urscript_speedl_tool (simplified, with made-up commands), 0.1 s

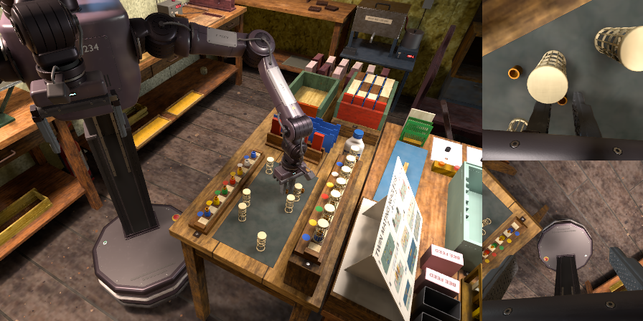R -286 369 464, 0 100 0, -90 0 -43, 110. L 184 843 764, 0 100 0, -86 0 -52, 24. Base. Camera 864, 1 68 74, 100 -2 0

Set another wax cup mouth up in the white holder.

right: speedl(in_tool([0.000, 0.000, 0.000, 0.00, 0.00, 0.00]), a=5)
right: rq_move(0)
left: speedl(in_tool([-0.002, 0.002, 0.009, 0.00, 0.00, 0.00]), a=5)
left: rq_move(235)
set_base([0.000, 0.000, 0.00])
